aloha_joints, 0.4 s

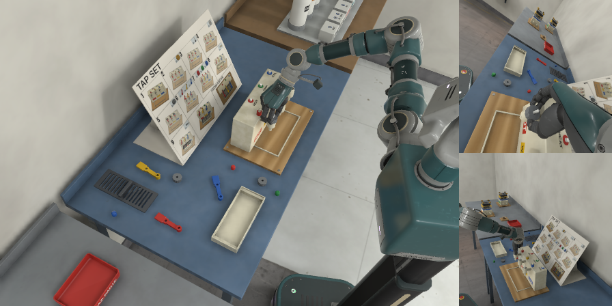R joints 46 102 -77 97 139 -47 -85, 350 -463 979, -1 0 -100, 62 78 0, 25, tips 14 26 124, 24 66 126, 5 67 125, -9 40 60, -21 40 54. Torso joints 799. Base. Camera 469 510 2042, 1 -60 -80, -99 -11 7
[0.806, 1.783, -1.346, 1.692, 2.433, -0.812, -1.477, 0.26, 0.014, 0.026, 0.124, 0.024, 0.066, 0.126, 0.005, 0.067, 0.125, -0.009, 0.040, 0.060, -0.021, 0.040, 0.054, 0.799, 0.000, 0.000, 0.000]

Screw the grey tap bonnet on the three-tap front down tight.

[0.549, 1.926, -1.260, 1.935, 2.288, -0.259, -0.832, 0.11, 0.016, 0.037, 0.121, 0.023, 0.060, 0.124, 0.005, 0.062, 0.123, -0.010, 0.040, 0.058, -0.021, 0.040, 0.052, 0.799, 0.000, 0.000, 0.000]
